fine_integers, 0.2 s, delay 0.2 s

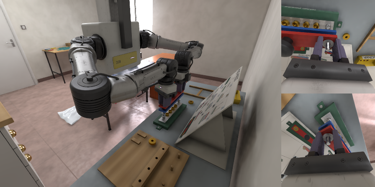R 416 -95 133, 0 0 -100, -93 38 0, 25. L 414 90 133, 0 0 -100, 8 100 0, 27. Base. Camera 676 -587 472, -56 68 -47, 78 62 -4
41616,-9459,13255,17517,-26054,36,2489,41358,9013,13298,1246,31374,17,2661,0,0,0

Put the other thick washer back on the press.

41534,-9403,13156,17521,-26053,16,3612,41427,8958,13213,1246,31367,23,3762,5,-6,4
